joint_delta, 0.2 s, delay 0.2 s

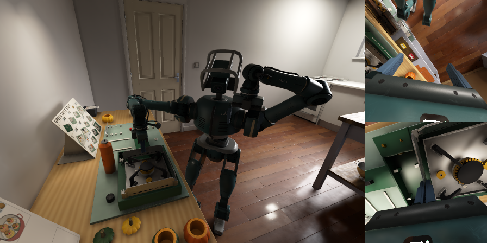R joints 107 57 -92 105 -77 99 -86, 436 -269 135, -1 1 -100, 71 70 0, 2. L joints 155 42 -110 106 142 -102 62, 309 171 327, 0 0 -100, 0 100 0, 110. Torso joints 313. Base. Camera 991 194 618, -83 -37 -42, -42 91 2

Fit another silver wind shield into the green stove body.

R495501498503496495500498
